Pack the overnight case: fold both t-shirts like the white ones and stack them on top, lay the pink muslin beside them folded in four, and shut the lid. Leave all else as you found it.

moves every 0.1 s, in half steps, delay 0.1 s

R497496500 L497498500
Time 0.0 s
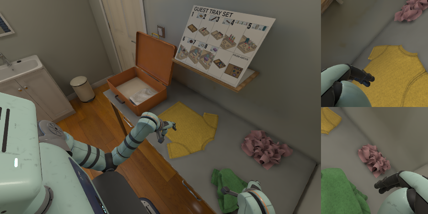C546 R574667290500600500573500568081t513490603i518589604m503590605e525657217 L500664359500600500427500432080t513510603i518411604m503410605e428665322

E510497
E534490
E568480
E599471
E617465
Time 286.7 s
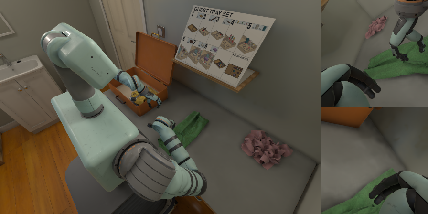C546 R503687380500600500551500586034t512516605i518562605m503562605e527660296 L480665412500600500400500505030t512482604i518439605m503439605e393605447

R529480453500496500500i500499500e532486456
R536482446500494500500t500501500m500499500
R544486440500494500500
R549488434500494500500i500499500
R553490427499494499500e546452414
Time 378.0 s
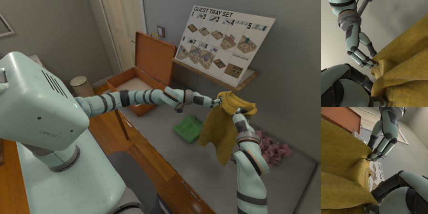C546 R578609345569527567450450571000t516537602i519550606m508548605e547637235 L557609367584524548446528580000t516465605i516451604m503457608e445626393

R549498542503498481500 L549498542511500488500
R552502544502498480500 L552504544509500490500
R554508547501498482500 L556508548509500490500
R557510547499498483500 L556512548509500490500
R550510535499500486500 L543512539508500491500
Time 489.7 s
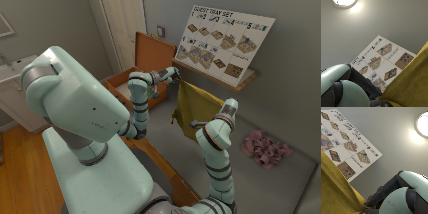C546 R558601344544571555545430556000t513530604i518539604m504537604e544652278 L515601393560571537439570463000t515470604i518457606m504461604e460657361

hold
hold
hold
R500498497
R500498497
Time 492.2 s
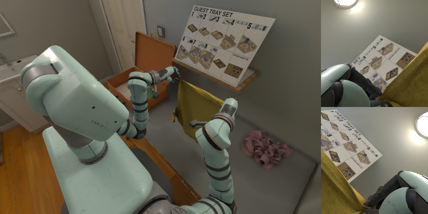C546 R558601344544571555545430555000t513530604i518539604m504537604e544652278 L515601393560571538440571463000t515470604i518457606m504461604e460657361

hold
hold
hold
hold
hold
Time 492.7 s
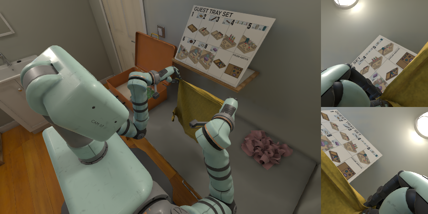C546 R558601344544571555545430555000t513530604i518539604m504537604e544652278 L515601393560571538440571463000t515470604i518457606m504461604e460657361

hold
hold
hold
hold
hold
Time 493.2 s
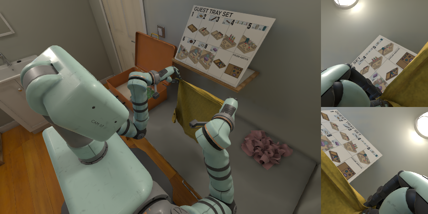C546 R558601344544571555545430555000t513530604i518539604m504537604e544652278 L515601393560571538440571463000t515470604i518457606m504461604e460657361

B495502500
B484505500
B472509500
B461513500
B453516500
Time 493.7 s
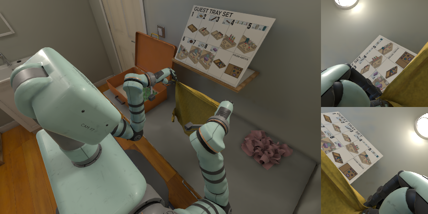C546 R552602341543571555545430556000t513530604i518539604m504537604e537652275 L508602390559571538439570463000t515469604i518457606m504461604e454657358

B446518500
B442520501
B440520501
B442520500
R501498499 B446519500
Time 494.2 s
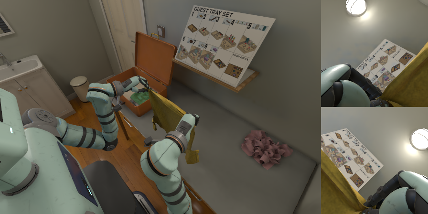C546 R520601327544571555544430556000t513530604i518539604m504537604e509652263 L476601377560571538440571463000t515469604i518457606m504461604e425657346

B451516500
B459513500
B470510500
B482506500
R510502504500500500500
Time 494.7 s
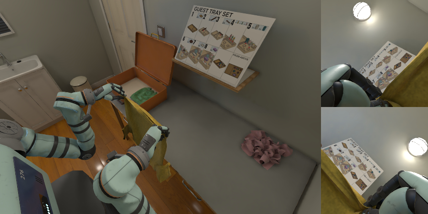C546 R496600317544571555544429555000t513530604i518539604m504537604e483652252 L452600367560570538440571463000t515469604i518457606m504461604e399657335

hold
hold
hold
hold
hold
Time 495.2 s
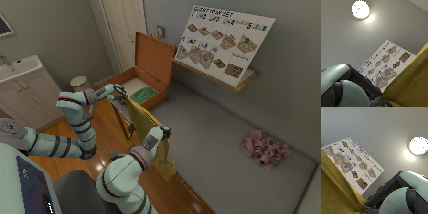C546 R498601318544571555544430555000t513530604i518539604m504537604e483652252 L455601368560571538440570463000t515469604i518457606m504461604e400657335

hold
hold
hold
hold
hold
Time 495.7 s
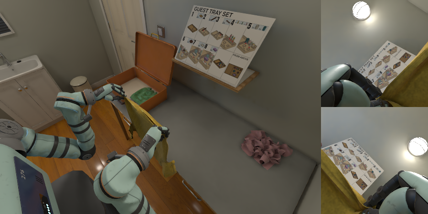C546 R498601318544571555544430555000t513530604i518539604m504537604e483652252 L454601368560571538440571463000t515469604i518457606m504461604e400657335

hold
hold
hold
hold
hold
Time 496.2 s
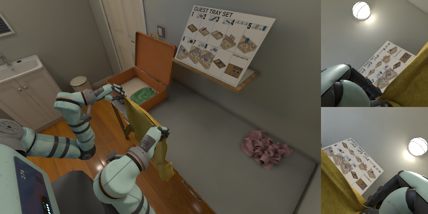C546 R498601318544571555544429555000t513530604i518539604m504537604e483652252 L454601367560571538440571463000t515469604i518457606m504461604e400657335

hold
hold
hold
hold
hold
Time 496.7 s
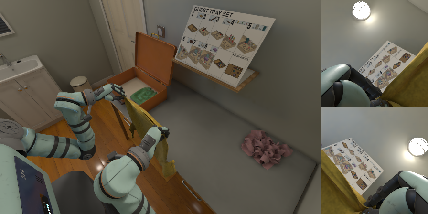C546 R498601318544571555544429555000t513530604i518539604m504537604e483652252 L454601367560571538440571463000t515469604i518457606m504461604e400657335

hold
hold
hold
hold
R500514500499500501500 L499514499499500501500e478510512
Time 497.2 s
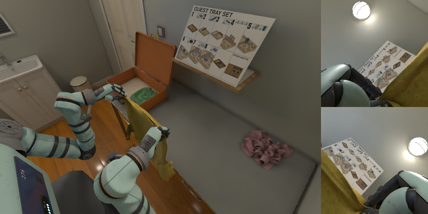C546 R498601318544571555544429555000t513530604i518539604m504537604e483652252 L454601367560571538440571463000t515469604i518457606m504461604e400657335

R503534500495500503500 L501534501496500504500e452518527
R504552501493500505500 L503552503496500507500e431522535
R506564503492500506500 L504564504495500509500e417520538
R506568503490500508500 L504570504493500510500e416516540
R507570504490498508500 L504572504493502510500e426512525
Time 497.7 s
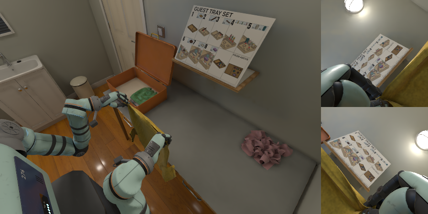C546 R499617319540577550548436560000t513530603i518539604m504537604e481658240 L456616368554576535435564460000t515469604i518457606m504461604e381662344

R507572504490498508500 L504572504492502509500e441514503
R506570503490500508500 L504572504492500509500
R504570501492500506500 L503572503495500509500
R504570501495500506500 L503572503495500509500
R503572503495500506500 L503572503495500509500
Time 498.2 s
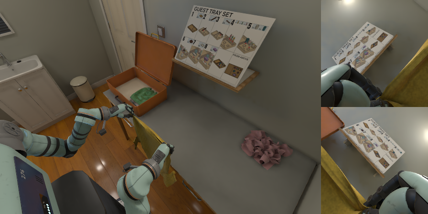C546 R501636320535582544551443565000t513530603i518539604m504537604e478661231 L457635369548582530430557457000t515469604i518457606m504461604e370665343

R503572503493500505500 L501572501496500507500
R503572503493500505500e494504471 L501572501495500506500
R503572503493500505500 L503572503495500506500
R503570503495500506500 L504570504496500507500
R504568504495500506500 L504570504496502507500
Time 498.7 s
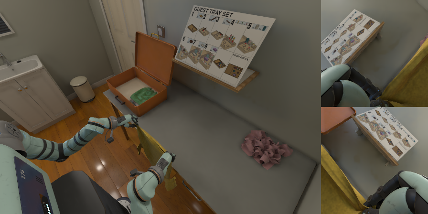C546 R502659321531587539554450568000t513530603i518539604m504537604e474664221 L458658370542587526426549454000t515470604i518457606m504461604e359668338

R507568507493500505500 L506568508497502506500
R512568511493500505500 L511566512496500504500
R518566516496498504500 L518566516496500504500
R522562517496500504500e512494508 L521562519497500506500e509494514
R521548516 L519548517
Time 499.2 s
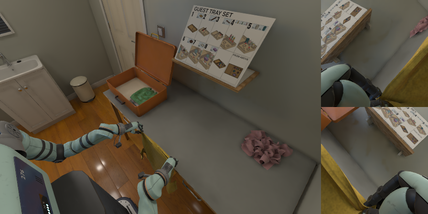C546 R506676324527590535556456570000t513530603i518539605m504537604e473664220 L462676373538590523424544453000t515470604i518457606m504461604e358668338

R513530512499500501500 L513532512497500503500
R506512505 L504514504
hold
hold
hold
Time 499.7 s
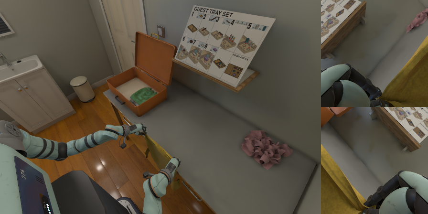C546 R508683326526590534556457571000t513530603i518539605m504537604e474663222 L464683376536591522423542452000t515470604i518457606m504461604e359667340

hold
hold
hold
hold
hold
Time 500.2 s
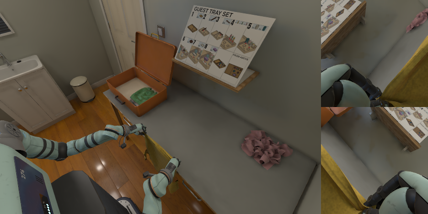C546 R508683326526590534556457571000t513530603i518539605m504537604e474663222 L464683376536591522423542452000t515470604i518457606m504461604e360667340

hold
hold
hold
hold
Ri495474483
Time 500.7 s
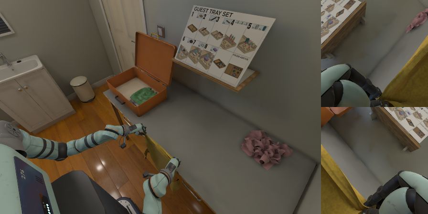C546 R508683326526590534556457571000t513530603i518539605m504537604e474663222 L464683376536591522423542452000t515470604i518457606m504461604e359667340

hold
hold
hold
hold
hold
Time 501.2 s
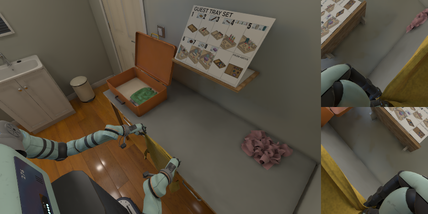C546 R508683326526590534556457571000t513530604i518539604m504537604e474663222 L464683376536591522423542452000t515470604i518457606m504461604e359667340

hold
hold
hold
hold
hold
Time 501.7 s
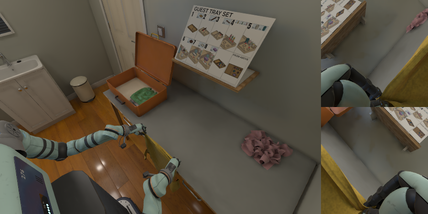C546 R508683326526590534556457571000t513530604i518539604m504537604e474663222 L464683376536591522423542452000t515470604i518457606m504461604e359667340

hold
hold
hold
hold
hold
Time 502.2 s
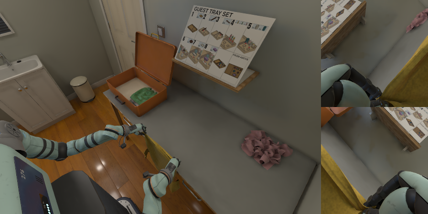C546 R508683326526590534556457571000t513530603i518539604m504537604e474663222 L464683376536591522423542452000t515470604i518457606m504461604e359667340

hold
hold
hold
hold
hold
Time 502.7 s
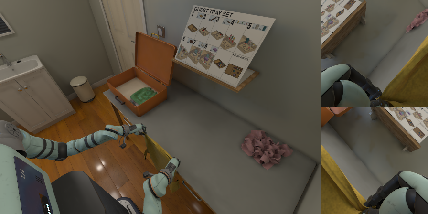C546 R508683326526590534556457571000t513530603i518539604m504537604e474663222 L464683376536591522423542452000t515470604i518457606m504461604e359667340

hold
hold
hold
hold
hold
hold
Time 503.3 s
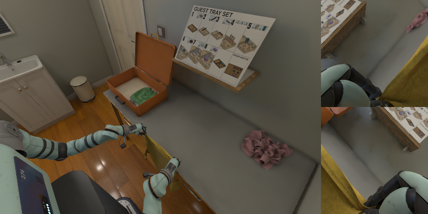C546 R508683326526590534556457571000t513530603i518539604m504537604e474663222 L464683376536591522423542452000t515470604i518457606m504461604e359667340

hold
hold
hold
hold
R509506505497500500500 L508506510
R519518515496500502500 L518516519500500503500
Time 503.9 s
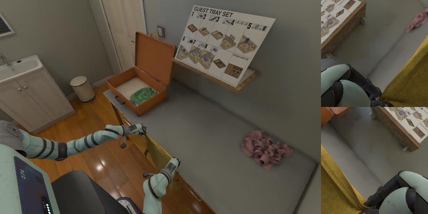C546 R508683326526590534556457571000t513530603i518539604m504537604e474663222 L464683376536591522423542452000t515470604i518457606m504461604e359667340

R530526527495500503500 L528526528497500506500
R537532533495500503500 L537532533496500504500
R541532535496500504500 L540532536496498504500
R541530535496500504500 L542530537497498506500
R540528536495500503500 L542528537499500504500
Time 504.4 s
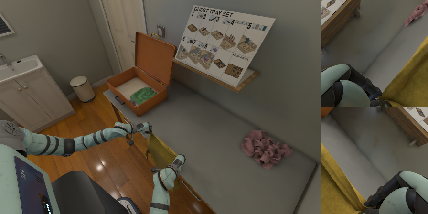C546 R517691334523593529557462573000t513530603i518539605m504537604e479660231 L473691384532592520422538451000t515470604i518457606m504461604e369664345

R540526536496500502500 L540526536497500503500
R534520528 L531518531497500503500
R524512519499500501500 L521510522
R510504509 L509504508
hold
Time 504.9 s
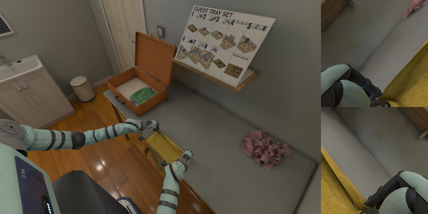C546 R527698342521594527558466574000t513530603i518539605m504537604e484655242 L482698393529594518420534450000t515470604i518457606m504461604e381659351

hold
L497496500
hold
hold
hold
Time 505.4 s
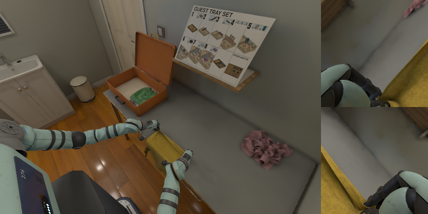C546 R527698342521594526558466574000t513530603i518539605m504537604e484655243 L483698393529594518420535450000t515470604i518457606m504461604e381659351

L499496499
B505500500
B515500500
B526500500
B536500500
